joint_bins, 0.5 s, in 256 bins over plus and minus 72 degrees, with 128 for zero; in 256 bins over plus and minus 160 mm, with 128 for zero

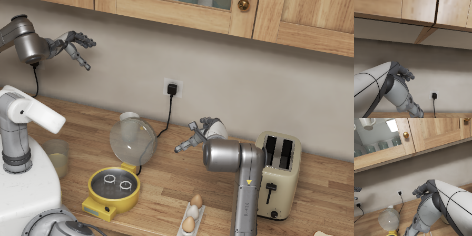R joints 57 37 2 111 -96 86 -123, 510 -62 1328, -19 78 -60, 93 34 16, 104, tips 9 -10 133, 25 112 135, 7 113 135, -11 113 131. L joints -32 85 79 132 -115 81 -86, 431 472 1328, 75 -14 -65, -46 -81 -36, 83, tips 11 -5 136, 25 -102 137, 6 -106 136, -11 -109 131. Torso joints 751. Camera -180 -1034 2172, 46 70 -55, 86 -50 8

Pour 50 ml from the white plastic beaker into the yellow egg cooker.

128 128 128 128 128 128 128 255 128 128 128 128 128 128 128 128 128 128 128 128 121 124 98 107 137 89 101 242 127 146 125 128 118 126 128 123 128 128 128 128 128
